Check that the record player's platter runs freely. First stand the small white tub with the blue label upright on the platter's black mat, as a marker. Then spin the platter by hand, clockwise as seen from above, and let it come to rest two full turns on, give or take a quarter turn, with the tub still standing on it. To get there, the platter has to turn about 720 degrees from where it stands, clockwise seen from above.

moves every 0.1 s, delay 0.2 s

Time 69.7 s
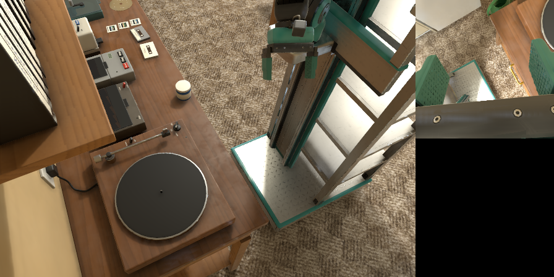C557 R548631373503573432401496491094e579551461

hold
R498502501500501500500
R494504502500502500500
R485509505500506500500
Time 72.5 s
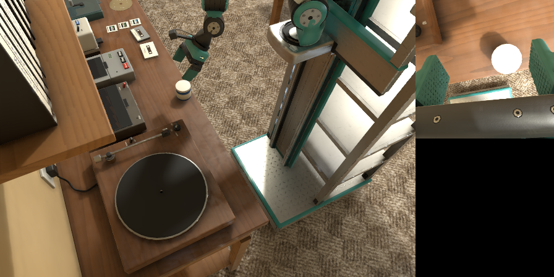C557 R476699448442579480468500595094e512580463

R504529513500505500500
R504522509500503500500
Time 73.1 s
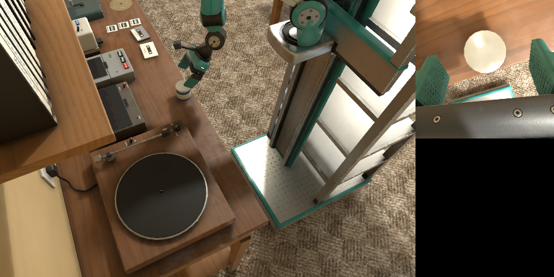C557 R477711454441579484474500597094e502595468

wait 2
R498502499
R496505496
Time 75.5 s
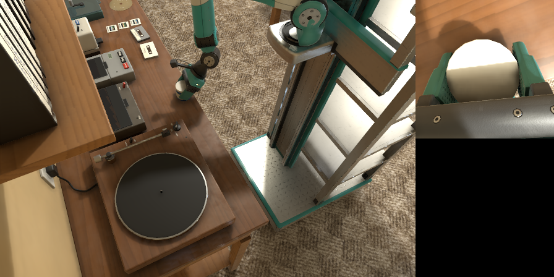C557 R473729451441579484475500597059e494612465

R500459499500499500500
R499450497500498500500
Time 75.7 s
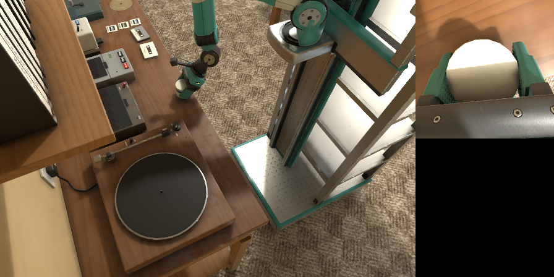C557 R473725451441579484475500597059e496607465

R497449489500495500500
R494452478500492500500
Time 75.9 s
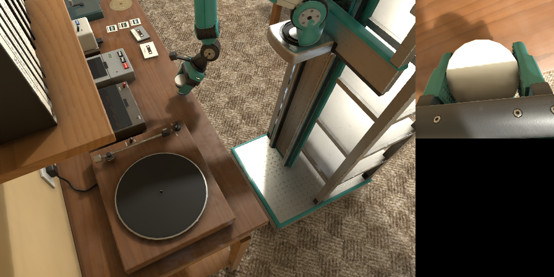C557 R473713450441579484473500596059e500596464

R491462464500489500500
R489476454500486500500
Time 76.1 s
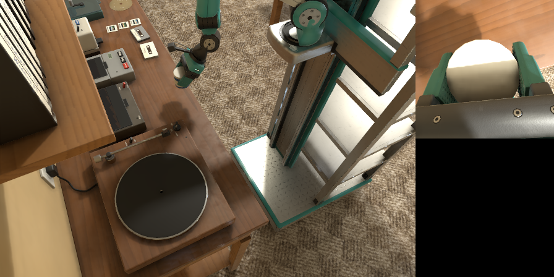C557 R471703446442579480468500595059e507586461

R486488446500484500500
R486496445500485500500
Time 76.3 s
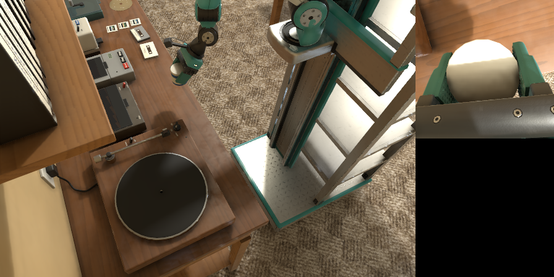C557 R469697437444579475459500591059e510582455

R486500444500485500500
R487501445500486500500
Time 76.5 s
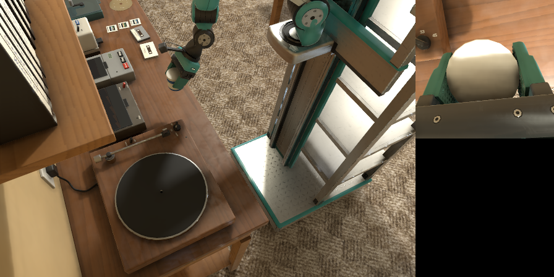C557 R467696429447579470451500587059e511582449

R486502444500486500500
R486501444499487500500
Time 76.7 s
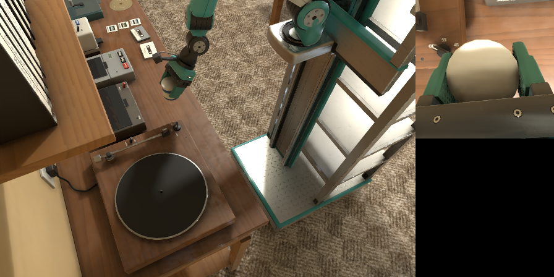C557 R464697417450579465443500582059e511584443

R486501445499487500500
R487501445500488500500
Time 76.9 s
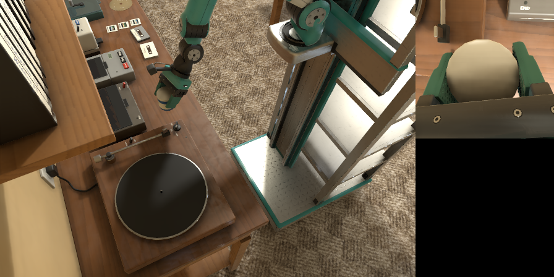C557 R461697406454579461435500576059e510586437

R487501445500489500500
R487501446500489500500
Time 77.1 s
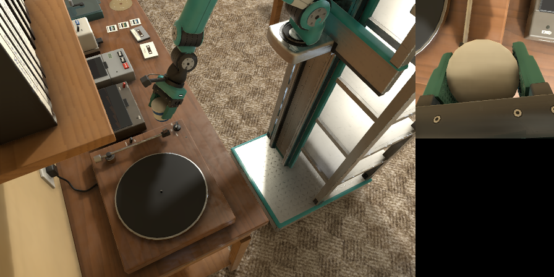C557 R458698394458579456428500570059e510589432

R486501445499489500500
R486501446499490501500
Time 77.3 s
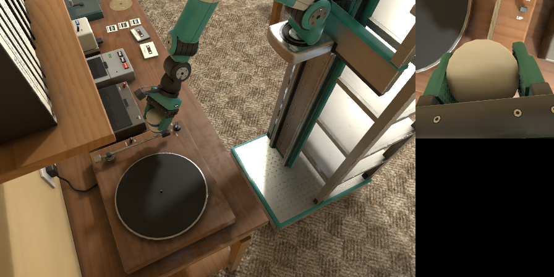C557 R454698380463580453422500562059e509593426

R486501446500491501500
R486501446500492500500
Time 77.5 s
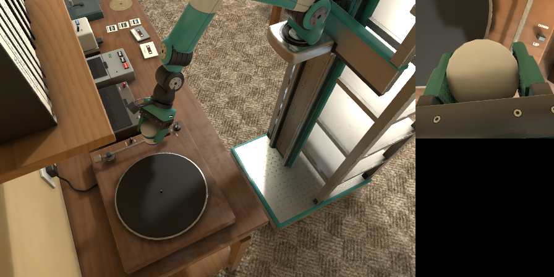C557 R452698371465579450418500558059e508598422

R486502446500492500500
R486503447499492500500
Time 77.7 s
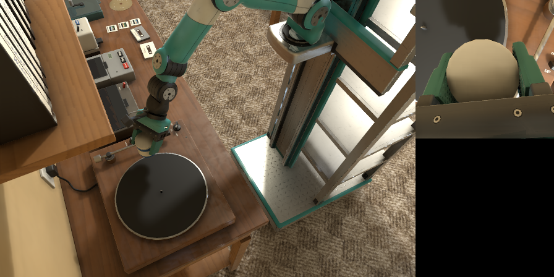C557 R448699357469580448414500551059e508605416

R487507449499493501500
R488512456499495501500
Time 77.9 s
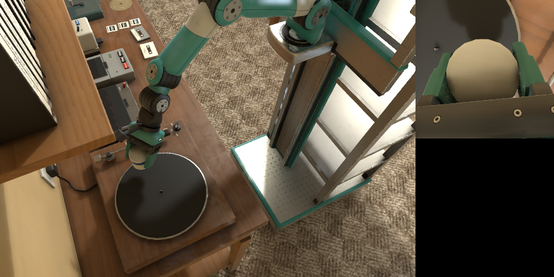C557 R446699349472580447412500547059e507613412

R490517465499496500500
R492520477
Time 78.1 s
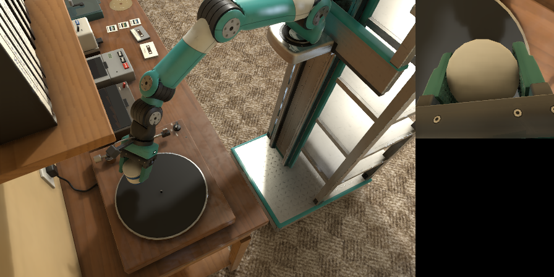C557 R443702336475579445409500542059e507624408

R496518487
R498513493500500501500
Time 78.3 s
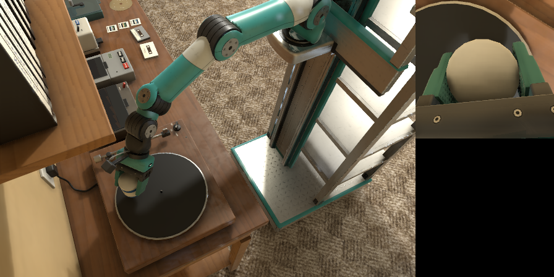C557 R442705332476579444408500540059e507636406

R498506498
hold
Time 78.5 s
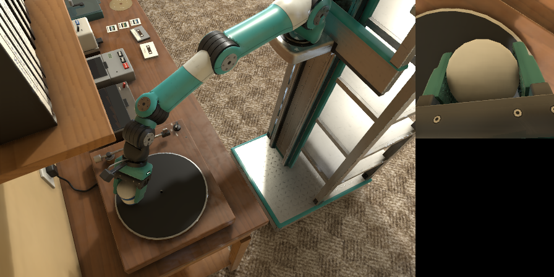C557 R441708329476579444408500540059e507643406

hold
hold
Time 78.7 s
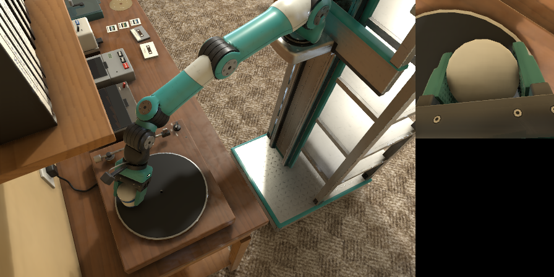C557 R441710329475579444408500540059e507644406

hold
hold
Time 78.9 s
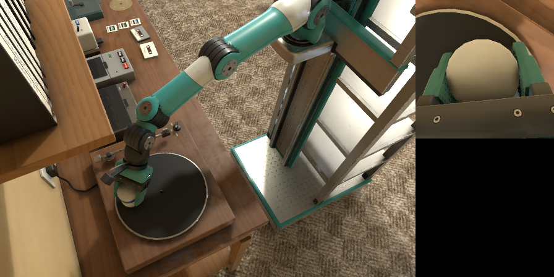C557 R441710329475579444408500540059e507644406

R500501500
R500503500
R500505500
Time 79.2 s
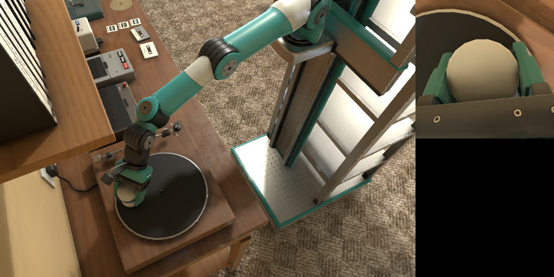C557 R441710329475579444408500540059e507644406

R500505500
R500506500
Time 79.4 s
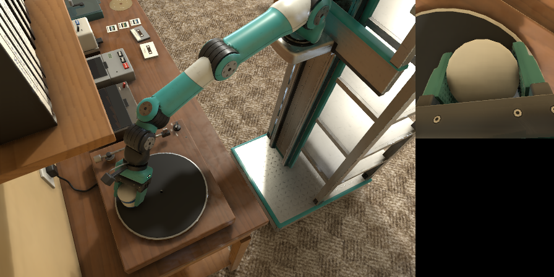C557 R441711329475579444408500540059e507646406

R500506500
R500500500
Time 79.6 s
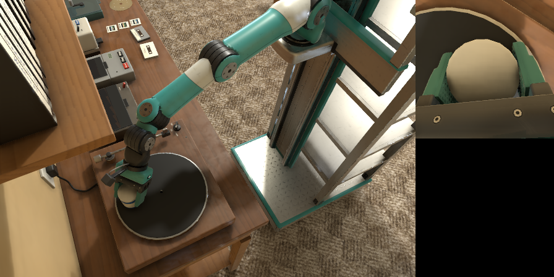C557 R441712329475579444408500540059e507647406

hold
hold
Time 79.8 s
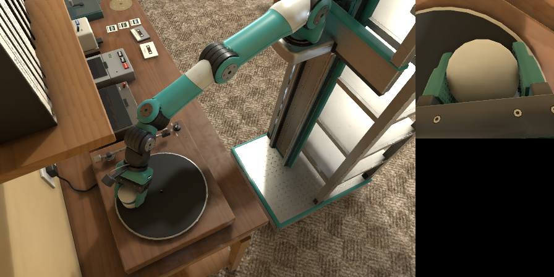C557 R441712329475579444408500540059e507648406

hold
hold
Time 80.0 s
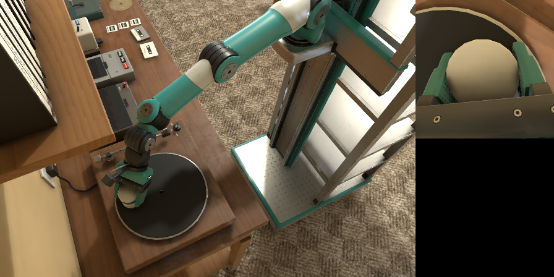C557 R441712329475579444408500540059e507647406

hold
R500500500500500500519
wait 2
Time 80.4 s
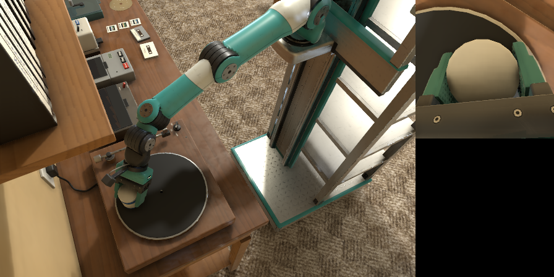C557 R441712329475579444408500540068e507647406

hold
hold
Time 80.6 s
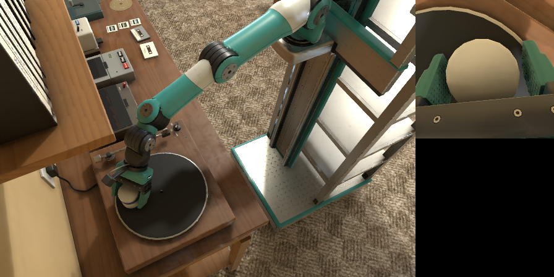C557 R441712329475579444408500540078e507648406

R501498502
R502495505
R504489511
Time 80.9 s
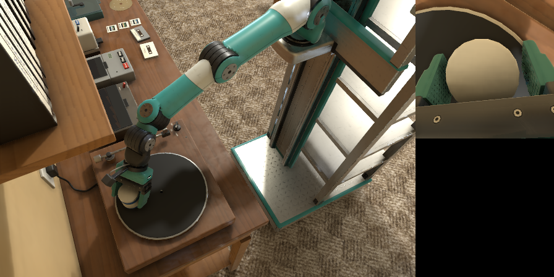C557 R441712329475579444408500540078e507646406

R507484517
R513477524
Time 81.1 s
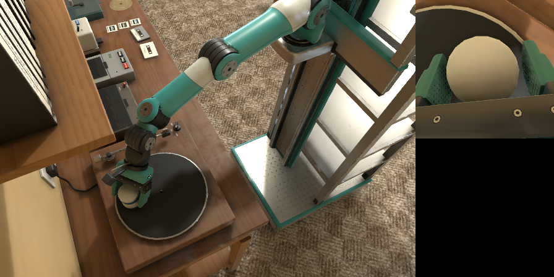C557 R441711330475579444408500540078e507639406

R519473528
R529478522499499500500
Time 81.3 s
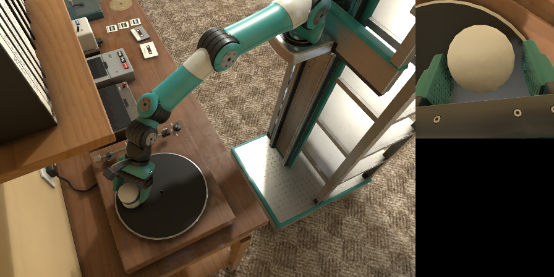C557 R444706336475579444408500540078e507627408

R541488509498499500500
R549499497498499500500
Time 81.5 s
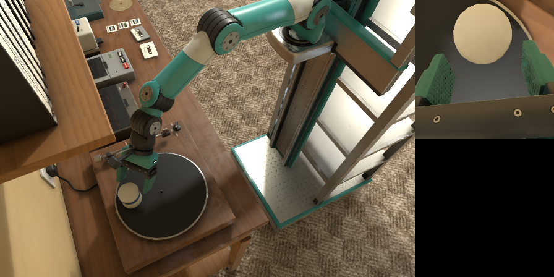C557 R447701340475579444408500540078e508614410

R551505491498500501500
R546511492498500501500
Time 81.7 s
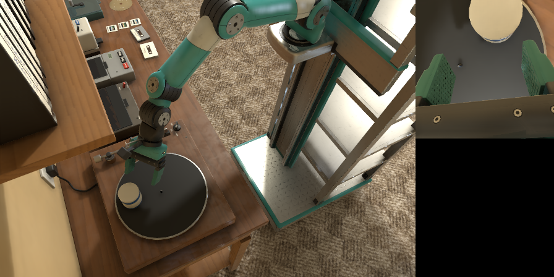C557 R456700341475578442408500540078e512608408

R539516496498500501500
R530518500498500500500
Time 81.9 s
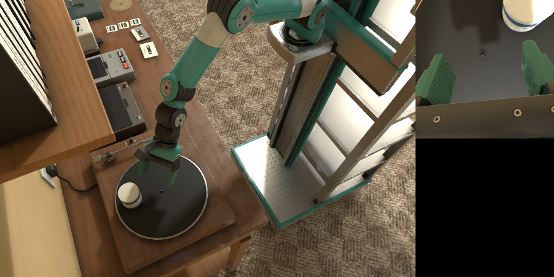C557 R467701339474576441408500540078e516605405

R522517502
R514514502499500500500
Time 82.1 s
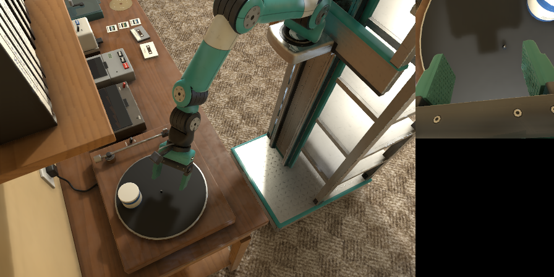C557 R476705339474575439408500540078e518605403

R509510501
R505506501
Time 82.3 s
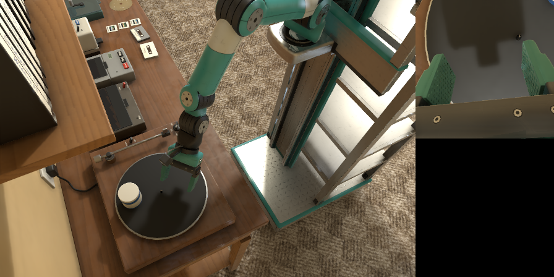C557 R478708339474575439408500540078e518606402

R502502501
hold
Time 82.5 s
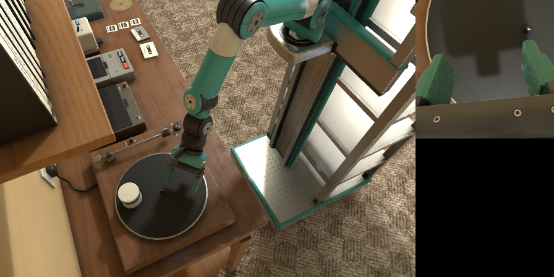C557 R480710339474574439408500540078e519606402

hold
R500500500500500500460
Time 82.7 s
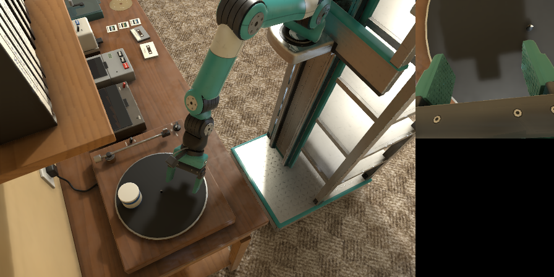C557 R480710339474574439408500540078e519606402

R500502500500500500460
R500505500500500500460
R500506500
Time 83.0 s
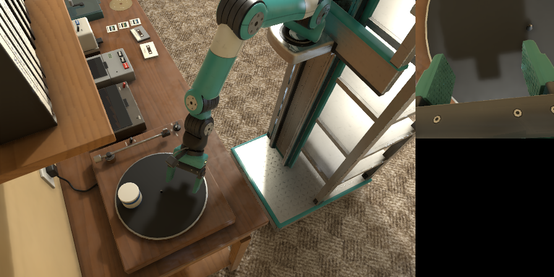C557 R480710339474574439408500540078e518607401

R500505500
R500506500500500500460
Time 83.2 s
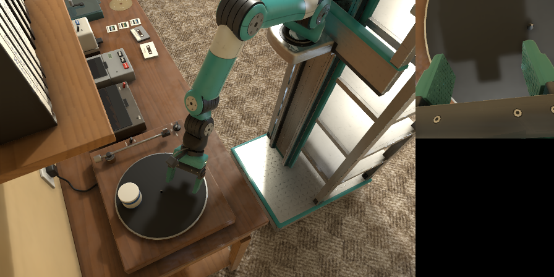C557 R480711339474575439408500540078e518608401

R500506500500500500460
R500506500500500500465
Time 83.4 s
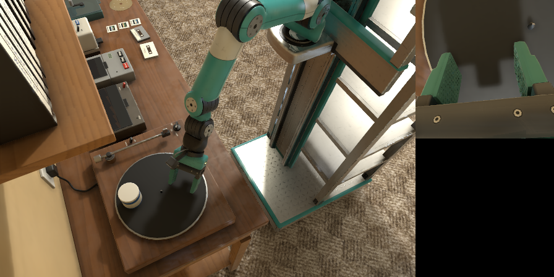C557 R480712339474574439408500540041e518609401

R500505500
R500506500
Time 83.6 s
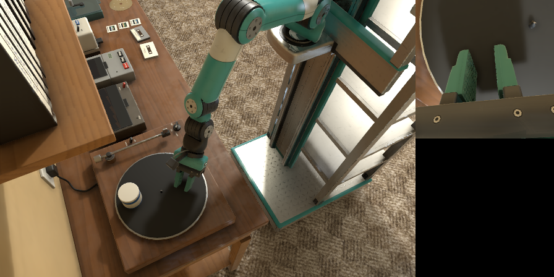C557 R480714339474575439408500540002e518610401

R500506500
R500500500
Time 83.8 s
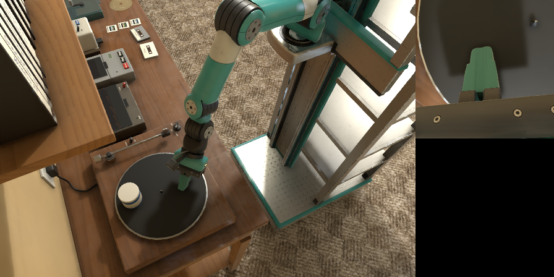C557 R480715339474574439408500540000e517611401

hold
hold
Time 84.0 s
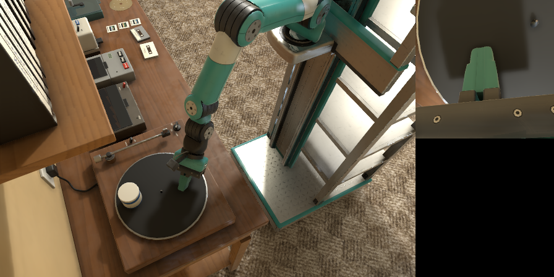C557 R480715339474574439408500540000e517610401

hold
hold
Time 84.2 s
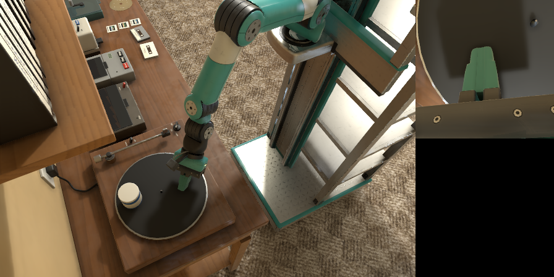C557 R480715339474574439408500540000e517610401

hold
R503501494
R505502487
R505502476
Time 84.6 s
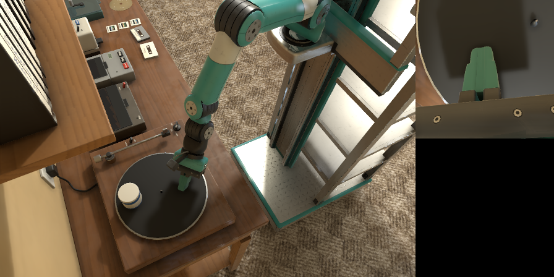C557 R480715339474574439408500540000e518611400

R502502468
R491502458
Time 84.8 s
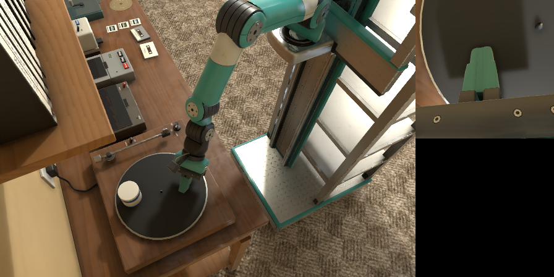C557 R481715334473574439408500540000e519612398

R479502455
R463502462
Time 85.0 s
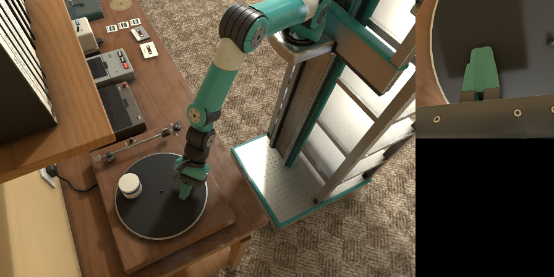C557 R481715328474574439408500540000e521616395

R453502476
R446502493
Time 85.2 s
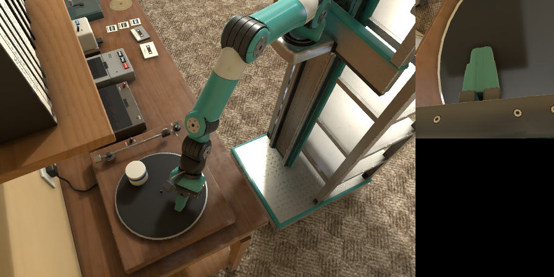C557 R475715319474575439408500540000e520624393

R445502510
R452502529
